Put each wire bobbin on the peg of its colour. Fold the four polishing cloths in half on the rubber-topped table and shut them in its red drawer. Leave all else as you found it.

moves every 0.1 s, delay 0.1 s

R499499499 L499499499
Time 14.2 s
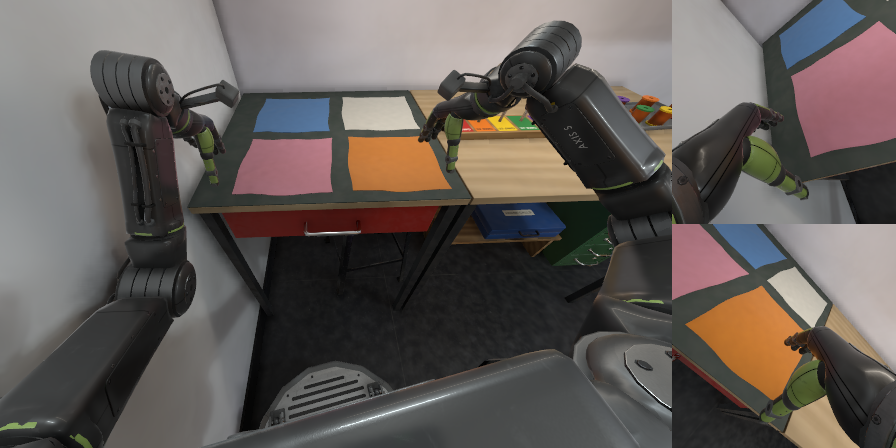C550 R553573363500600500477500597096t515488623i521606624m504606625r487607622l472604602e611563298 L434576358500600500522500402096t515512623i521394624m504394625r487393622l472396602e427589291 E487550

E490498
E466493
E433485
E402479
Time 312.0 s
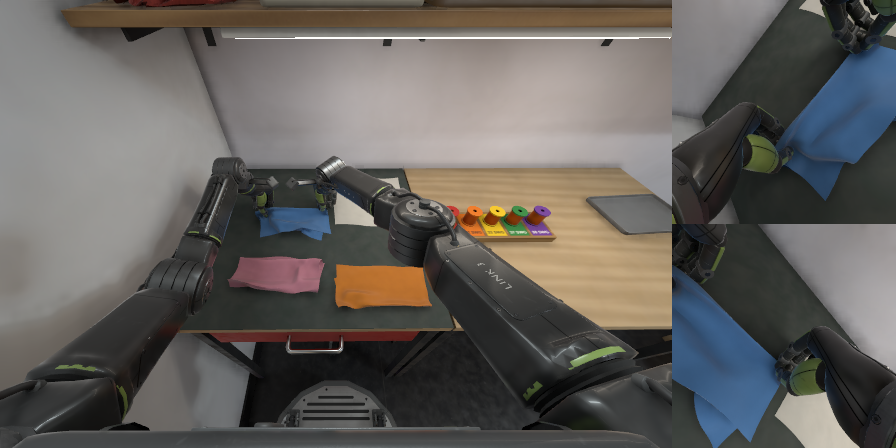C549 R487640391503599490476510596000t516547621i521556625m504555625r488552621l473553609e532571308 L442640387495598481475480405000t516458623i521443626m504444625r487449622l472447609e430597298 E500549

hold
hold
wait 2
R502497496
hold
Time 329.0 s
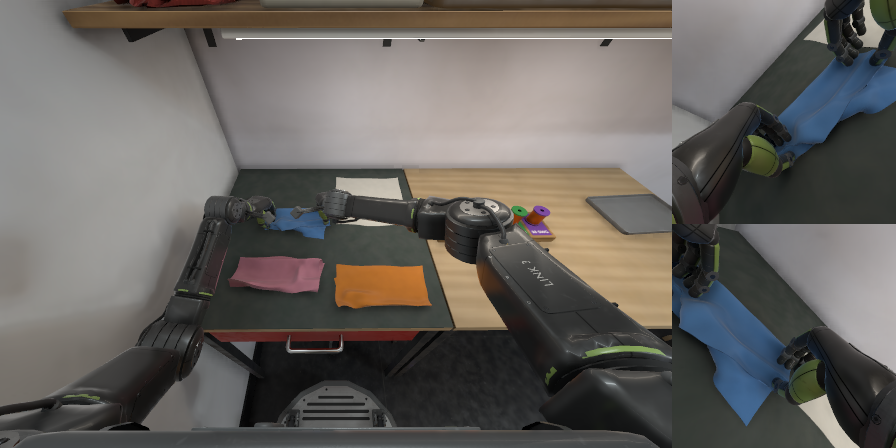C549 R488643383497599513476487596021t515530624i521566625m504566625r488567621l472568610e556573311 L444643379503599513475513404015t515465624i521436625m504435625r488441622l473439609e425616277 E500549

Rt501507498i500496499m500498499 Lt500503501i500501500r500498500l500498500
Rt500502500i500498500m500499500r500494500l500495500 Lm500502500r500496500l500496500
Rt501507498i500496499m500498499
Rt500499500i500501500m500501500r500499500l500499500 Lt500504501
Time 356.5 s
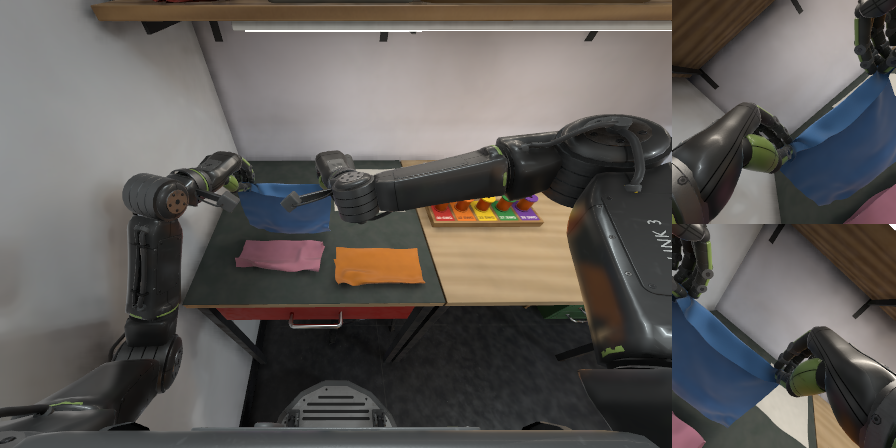C549 R492591363488587548479450584000t515543623i522555625m504553624r488549622l472552610e577540310 L445590364512587548478550416000t516456622i521441625m504443624r487445622l472444609e417616272 E500549

R501506503 L500506503
R501507505 L501507505
R501508507 L501508506
R500509509 L501509508
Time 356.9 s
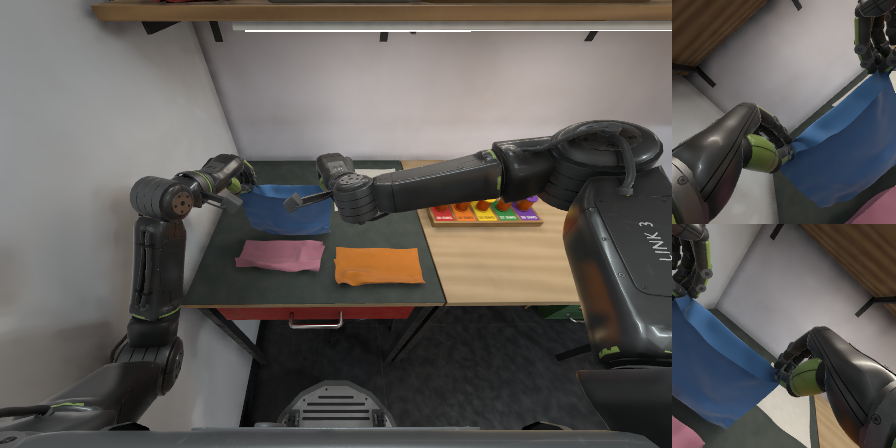C549 R492594366488587548479450584000t515543623i522555625m504553624r488549622l472552610e576542311 L445593366512587548478550416000t516456622i521441625m504443624r487445622l472444609e417617271 E500549

R500510511 L501509510
R501510512 L500510513
R501510514500500500500 L500511514
R501511515 L501511514500500500500
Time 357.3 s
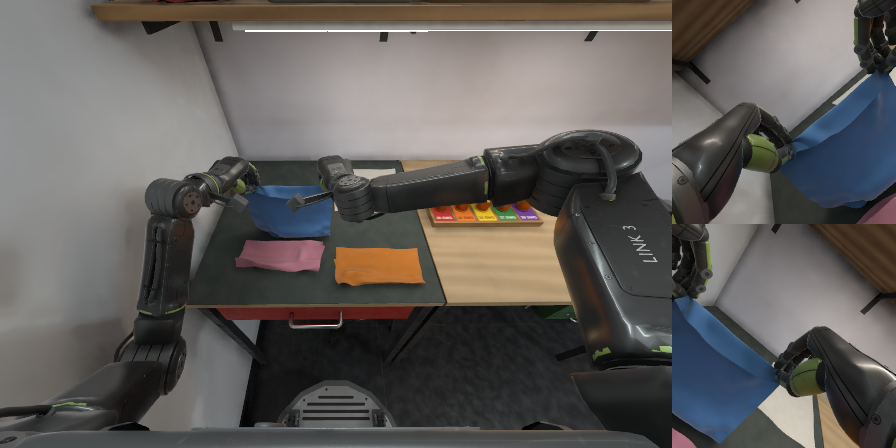C549 R492599371488587548479450584000t515543623i522555625m504553624r488549622l472552610e575545311 L445598371512587548478550416000t516456622i521441625m504443624r487445622l472444609e418617272 E500549

R501511515 L501510515
R501511516499500500500 L501511516499500500500
R501511516 L501511516
R501511516 L500510517
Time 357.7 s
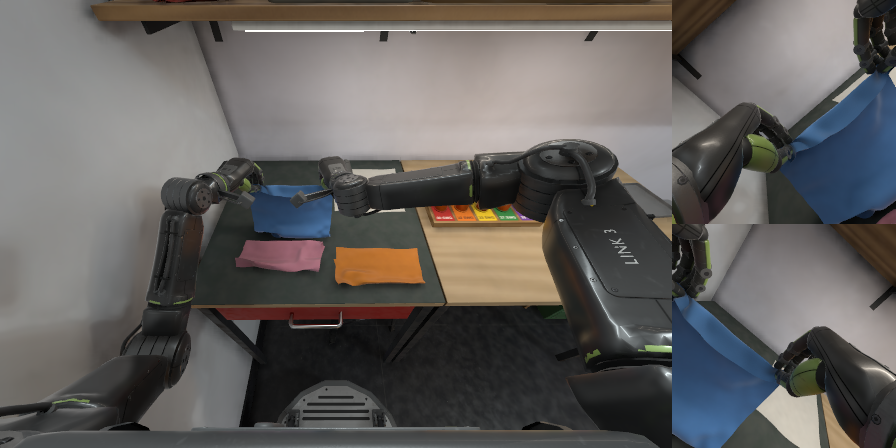C549 R492604379488588547479452585000t515543623i522555625m504553624r488549622l472552610e573549312 L445604379513588547478548415000t516456622i521441625m504443624r487445622l472444609e420616274 E500549

R501511517500500500500 L500511517500500501500
R501510517499500500500 L501511517
R501510517 L501511517499499500500
R501511517 L500510517499499500500
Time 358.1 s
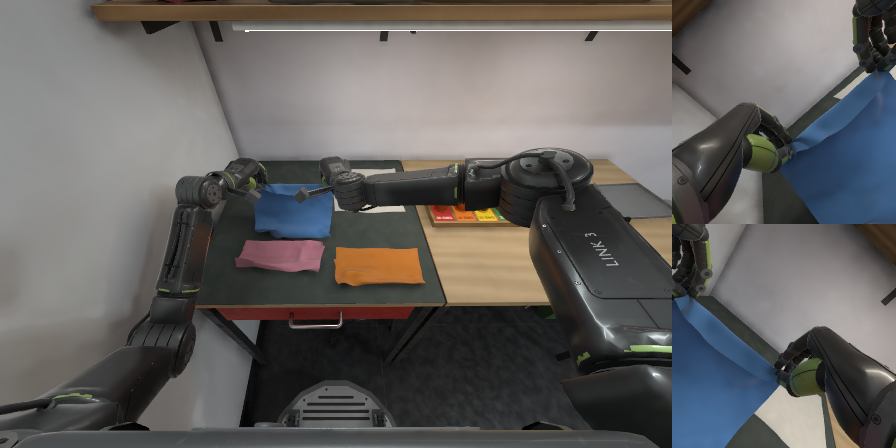C549 R492610387488588546479453585000t515543623i522555625m504553624r488549622l472552610e569552313 L445609387512588546478547415000t516456622i521441625m504443624r487445622l472444609e421614278 E500549

R501511517500500500500 L500510517
R501510517499500500500 L501510517
R500510516 L501510516499500500500
R501509516 L500510515
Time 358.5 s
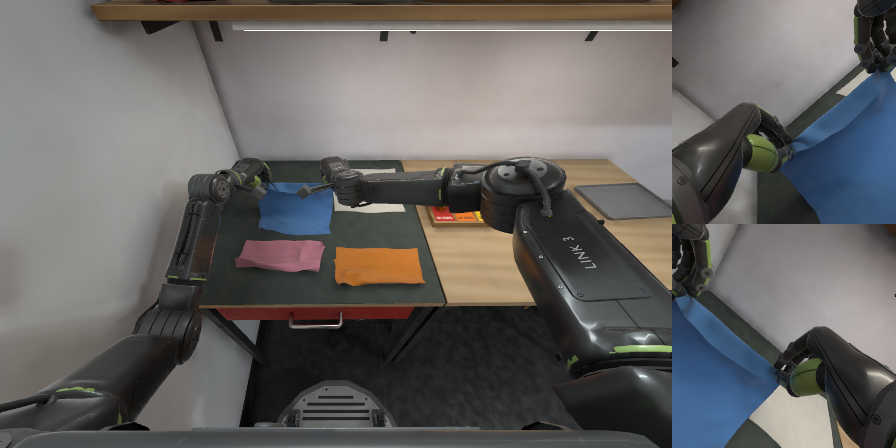C549 R492615395488589545478454586000t515543623i522555625m504553624r488549622l472552610e565556313 L445615395512589545478546414000t516456622i521441625m504443624r487445622l472444609e423612282 E500549

R501509515500500499500 L500509514
R502509514499500499500 L501508514500500501500
R501508513 L501508514
R501507512 L501507512
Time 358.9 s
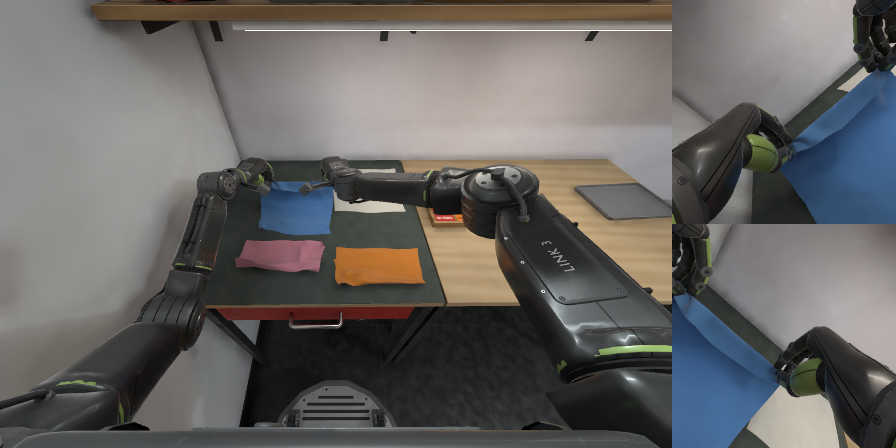C549 R492620402489589544478455587000t515543623i522555625m504553624r488549622l472552610e559559314 L445619402511589544478545414000t516456622i521441625m504443624r487445622l472444609e425608287 E500549

R501507510 L500506510499500500500
R501504506500500500500 L500504507
R501501503 L501501503
L501500500
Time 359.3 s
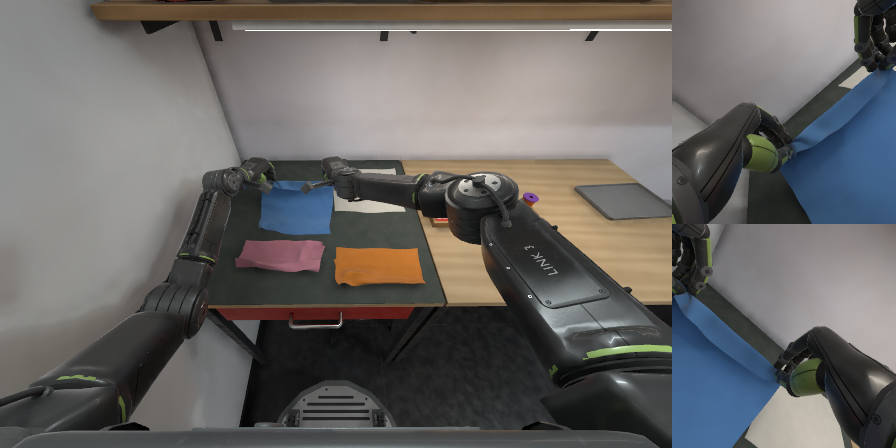C549 R492623406489590543478456587000t515543623i522555625m504553624r488549622l472552610e554562313 L445622406511590543477544413000t516456622i521441625m504443624r487445622l472444609e427605290 E500549

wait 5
R501499498
hold
hold
hold
R502499497 L501498497
